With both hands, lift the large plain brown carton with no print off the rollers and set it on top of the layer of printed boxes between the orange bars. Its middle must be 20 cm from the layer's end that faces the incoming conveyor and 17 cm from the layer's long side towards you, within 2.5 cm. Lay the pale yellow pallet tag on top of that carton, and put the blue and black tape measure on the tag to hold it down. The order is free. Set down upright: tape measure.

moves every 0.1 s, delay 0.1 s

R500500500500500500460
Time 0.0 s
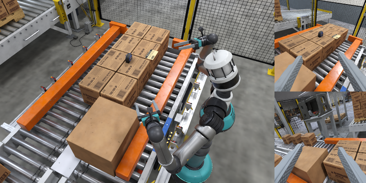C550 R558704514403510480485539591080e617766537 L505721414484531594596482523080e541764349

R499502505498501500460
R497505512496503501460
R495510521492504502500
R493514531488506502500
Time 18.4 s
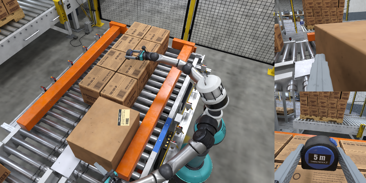C550 R476771583410517540541500591072e592771534 L434801365426514566566496575000e537807355

hold
R500499498
R498499491
R495498482500499500500
R490497469500497500500
R487496458500496500500
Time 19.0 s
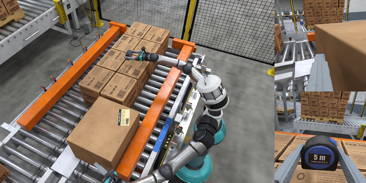C550 R475771578410517539540500592072e592771534 L434801365426514566566496575000e537807355

R484495450500495500500
R484495448500495500500
R485495447500495500500e490498492
R487496447500495500500e489498492
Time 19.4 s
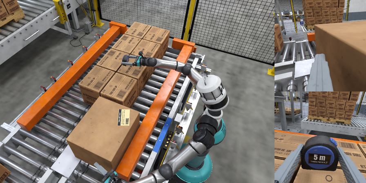C550 R467769556407518533533500594072e589771532 L434801365426514566566496575000e537808355

R489496446500496500500e488499491
R490497446500496500500e489500490
R492498445500495500500e489501490
R494497445500495500500e488500489
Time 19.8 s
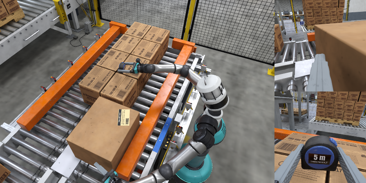C550 R462768533405518527527500596072e583771528 L434801365426514566566496575000e537807355

R496497444500495501500e487500488
R498500445500495500500e488500488
R499500446500495500500e488500487
R500499445500495500500e487500485
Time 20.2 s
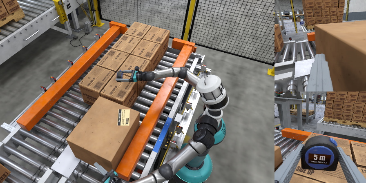C550 R460768509404518520520500598072e578771522 L434801365426514566566496575000e537807355

R501499445500495500500e487499484
R503500445500495500500e487498483
R506500445500495500500
R508500446500496500500
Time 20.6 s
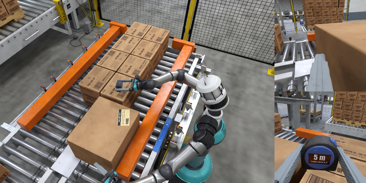C550 R460768485402517512513500599072e572771515 L434801365426514566566496575000e537807355

R510501446500496500500
R511501446500495500500
R513501447500495500500
R515501448500495500500e490497479
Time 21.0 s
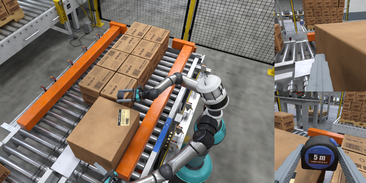C550 R464768462402518506506500600072e567771506 L434801365426514566566496575000e537807355

R514505451500496500500e491498479
R512508457500496500500e491503479
R509514469e494506485
R505518482
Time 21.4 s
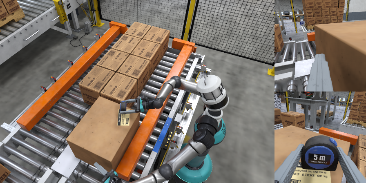C550 R470771442402518500500500600072e563772498 L434801365426514566566496575000e537807355

R502518491e498504495
R501514496500500500510e500497499 L500499500
R501508498
hold
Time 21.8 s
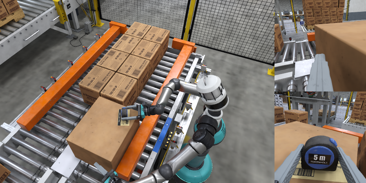C550 R470778438402517500500500600080e563773497 L434801365426514566566496575000e537808355

hold
hold
hold
R508498500
R518495501
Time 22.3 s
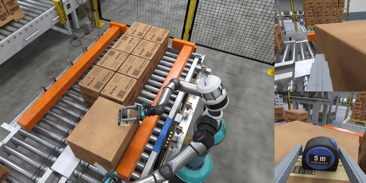C550 R471779438402518500500500600080e563773497 L434801365426514566566496575000e537808355

R529491501
R535489504500500500460
R531488517500501500460
R522489532499503499460e514490528
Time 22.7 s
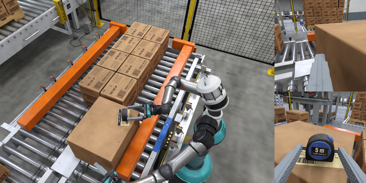C550 R484775439402518499499500600071e566770504 L434801365426514566566496575000e537808355

R511491544498504497460
R502495551498505497460
R495507550498505497460
R490519544497506496460
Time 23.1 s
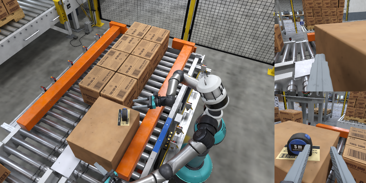C550 R488772458402520505506503600035e574770517 L434801365426514566566496575000e537807355

R487535528497506496500
R485546511498506497500e495521495
R484549500498505498500e491517489 Le501501500
R486543498498504498500e491500488 Le501500500
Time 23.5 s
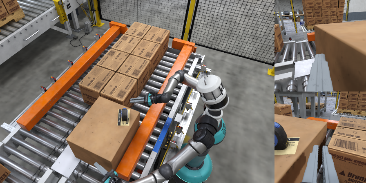C550 R482788468404526512515506599000e574778518 L434801365426514566566496575000e537807355

R490533499499503499500e493489490
R493521500500502499500e495486492
R497510501e497493495
R499503500e500498500
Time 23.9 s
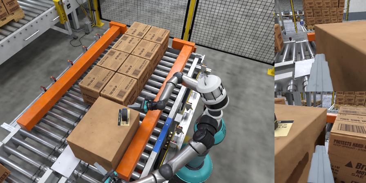C550 R478801468405528516518507598000e571774514 L434801365426514566566496575000e537807355

hold
hold
hold
hold
R494500500 L493500506
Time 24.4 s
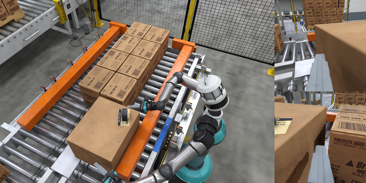C550 R478801468405528516518507598000e571774514 L434801365426514566566496575000e537807355

R486500501 L485500513
R479501502 L478500519
R476500502499500500500 L476500521
R479500501 L478499519
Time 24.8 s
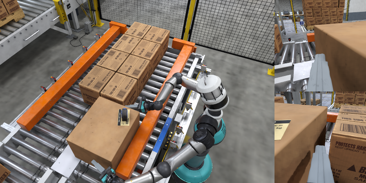C550 R471801469405528516519507598000e569775511 L427801371426514566566496575000e531801360

R484500500 L483499516
R491500495500499501500e495498491 L492500513500500500500
R494500491500498501500 L500501512500501500500
R496499489499498500500 L503501511500502500500
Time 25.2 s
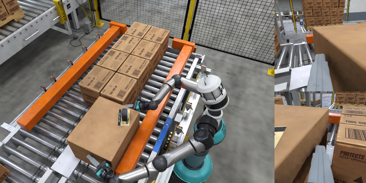C550 R465801468405528515518508598000e567775507 L422801378426514566567496575000e528798363

R496499486499497500500 L504500512501503500500
R495499484 L504500514
R495500483 L504500515
L504500515
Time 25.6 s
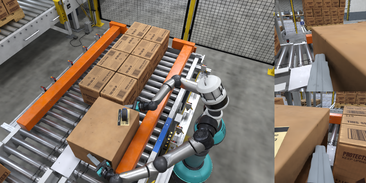C550 R464801468405528515518508598000e567775507 L422801378426514565566497575000e529801363

hold
hold
R496499483
R496496483e495497491 L504497515e498497506
R497491483e495492491 L504491515e497492506
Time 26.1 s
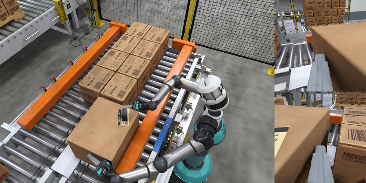C550 R464801468405528515518508598000e567775507 L422801378425514565565497576000e529800363

R497483483e496485491 L504484515502505500500e498485504
R498474482e496479491 L505474515e498481503
R499464482e496474491 L506464514e498478503
R500462482e496474491 L507463515e498479503
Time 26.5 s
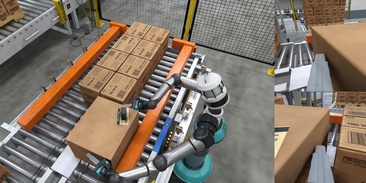C550 R464796468406530514518509598000e567768507 L421796378426516565565497576000e529793364

R499466482e496476491 L506468515e499480504
R499468482e496477491 L506470515e499480504
R499468482e496477491 L506470515e498480504
R499469482e496478491 L506471515e499481504
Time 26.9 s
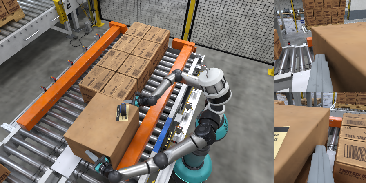C550 R464787468406530514518509598000e567758507 L421786378426516565565497576000e529784363

R499468482e496478491 L506470515e499481504
R499470482e496478491 L506471515e499481504
R500469482e496477491 L507470515e499481504
R500466482e496476491 L507468515e499480504
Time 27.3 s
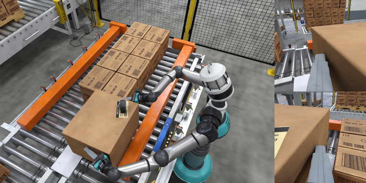C550 R464778468406530514518509598000e567750507 L421778378426516565565497576000e529775363

R499466482e496476491 L506468515e498479504
R499468482e496477491 L506470515e498480504
R499469482e496477491 L506471515e498481504
R499469482e496478491 L507471515e499481504
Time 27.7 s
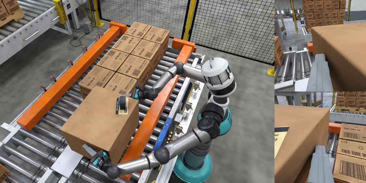C550 R463769468406530514518509598000e567741507 L421769378426516565565497576000e529766363

R500468482e496477491 L507469515e499480504
R500469482e496477491 L506470515e498480504
R499472482e496480491 L506474515e498482504
R499479482e495485491 L506481515e499487505
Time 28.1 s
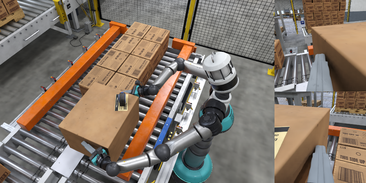C550 R464760468406530515518509598000e567733507 L421760378426516565565497576000e529757363

Le499494505
hold
hold
hold
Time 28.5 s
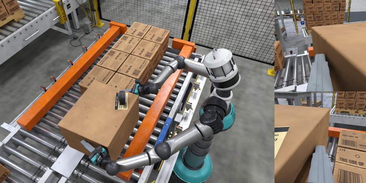C550 R463759468406530514518509598000e567731507 L421759378426516565565497576000e529756364

R500487482 L507489515
hold
hold
R499482483 L506484515
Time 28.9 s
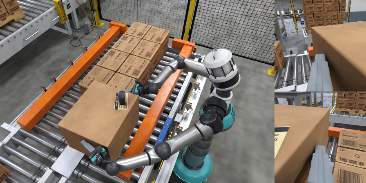C550 R464759468406530514518509598000e567731507 L421759378426516565565497576000e529756364

R499476483 L506478516
R499467483 L506469516
R499462484501497504500 L507463516504505503500
R498454484 L506455517
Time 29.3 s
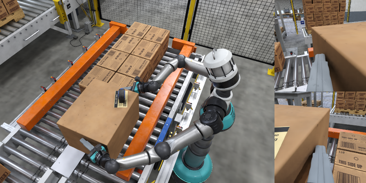C550 R463751469406530514518509598000e567727508 L421751379426516565565497576000e528753363

R498450486e499473491 L506452519504505503500
R499448493501497504500 L507450526
R501453503 L509453536
R503465518 L510467550
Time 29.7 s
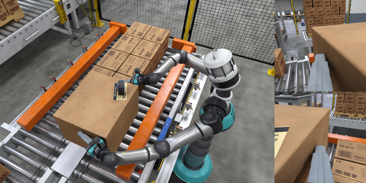C550 R463736473405529514517508598000e570718510 L421735383425515565565497576000e527749364

R504478528501498504500 L511480561e498520521
R504486533 L512489566e498523524
R504488533 L513490565e499520524
R505488532 L514490564e499517524
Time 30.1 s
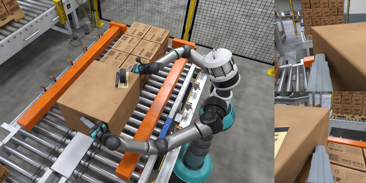C550 R465733493405528515518508598000e579718522 L423733404425514565565497576000e527757371

R505488532 L514490564e499514525
R504488532 L514491564
R504487533e516497513 L513490564
R504488532e515497511 L514490564
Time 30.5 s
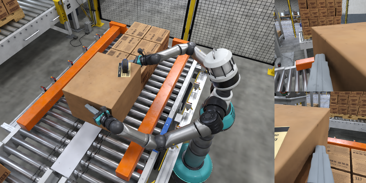C550 R468734515405529515518508598000e588719530 L425734425426514565566498575000e526762380

R504486532e515498510 L514489563
R503487531e512495507 L514489562
R503486532 L514489562
R502486531 L515489562
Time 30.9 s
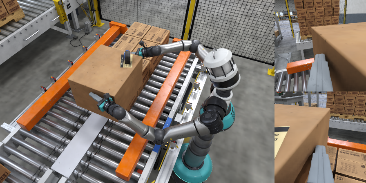C550 R471735536405529515518508598000e595718535 L428734447426514566566498575000e526763391

R502486531 L515489562
R501486527 L514488558
R500483523500496504500 L514488554e501495533
R499483522e496510500 L514488552e502494534
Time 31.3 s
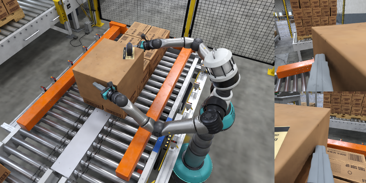C550 R475736556406530515518508598000e598717536 L430735467426514566567498575000e526762403

R498482525e491523500 L514488555
R499485527e488525497 L515488557
R499487524e483520493 L515490555
R499491516 L514493547
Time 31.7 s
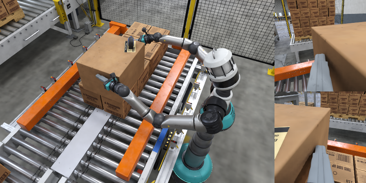C550 R477736575406529517519507598000e594726535 L433736485426514566567498575000e528759415

R497498505 L512498536
R495504496 L511503527
R494503488499495504500 L510503519503503500500
R494500483 L510500514
